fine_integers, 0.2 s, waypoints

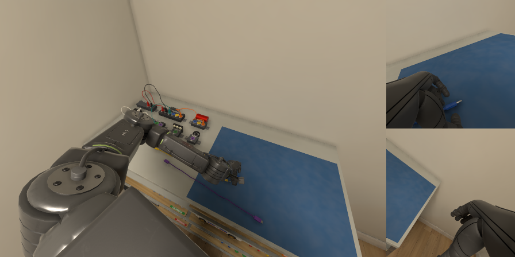R 344 -420 309, 0 0 -100, 100 1 0, 81, tips 13 -10 103, 18 89 104, 3 90 105, -11 90 102, -24 88 86. L 454 60 39, 8 -43 -90, -98 -18 0, 20, tips 14 -16 91, 14 -62 92, 6 -36 62, -8 -34 55, -18 -33 50. Base. Head 37 46. Camera 117 47 622, 56 42 -72, 60 -80 0
34365,-42010,30943,22111,22283,64,8060,1255,-1040,10328,1774,8903,10426,333,8965,10527,-1053,8994,10216,-2366,8786,8575,45393,6002,3925,21555,-17986,4944,2029,1365,-1648,9104,1364,-6231,9161,551,-3645,6205,-808,-3422,5513,-1774,-3288,4980,0,0,0,6379,7987

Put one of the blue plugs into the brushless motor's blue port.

34362,-41991,30952,22100,22275,49,8060,1252,-1034,10329,1776,8898,10428,330,8961,10528,-1056,8989,10218,-2367,8783,8577,45433,6544,3930,22093,-17409,5049,2015,1366,-1631,9103,1322,-6201,9166,552,-3646,6215,-809,-3423,5526,-1718,-3311,4937,-1,7,-2,6371,7987
